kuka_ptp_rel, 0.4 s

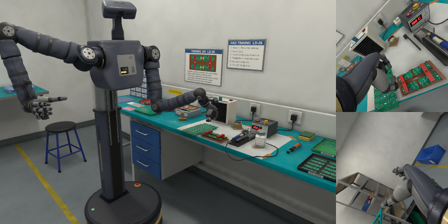R joints 30 118 -111 123 82 83 89, 278 -479 360, 79 59 15, 60 -80 -2, 96, tips 15 -12 123, 21 106 124, 4 106 125, -13 107 122, -28 104 102. L joints 8 -1 12 107 -39 -99 62, 441 397 98, 1 2 -100, -7 -100 -2, 14, tips 18 -26 107, 18 -68 108, 6 -43 75, -10 -40 66, -21 -39 60. Torso joints 756. Base. Camera 1221 -856 579, -65 71 -28, 74 68 -1

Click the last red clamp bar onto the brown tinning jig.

R: PTP_REL {A1 0.03, A2 -0.24, A3 -0.12, A4 -0.23, A5 0.01, A6 0.12, A7 0.01}
L: PTP_REL {A1 -4.11, A2 4.09, A3 -7.09, A4 -6.40, A5 5.21, A6 3.28, A7 12.45}
L: GRIP(14.4)
SET_torso({t1 1.0})
